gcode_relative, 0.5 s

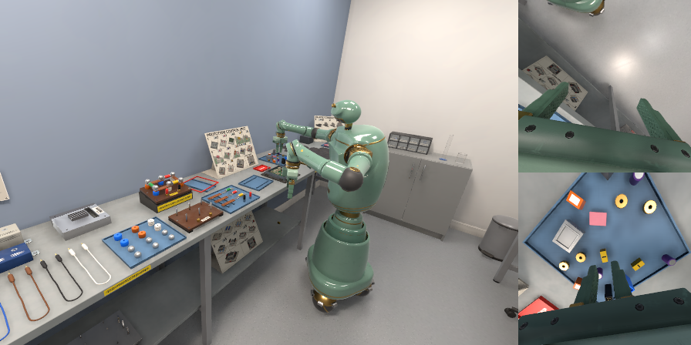R 477 -490 78, 0 0 -100, -85 -53 0, 22. L 433 331 123, 1 0 -100, -1 100 0, 110. Base. Camera 535 1407 627, 4 -93 -37, -100 -7 7

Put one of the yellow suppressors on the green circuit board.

T1 G91 G1 X0.3 Y-1.4 Z-31.0 A0.3 B-0.3 C-0.2 S31.7
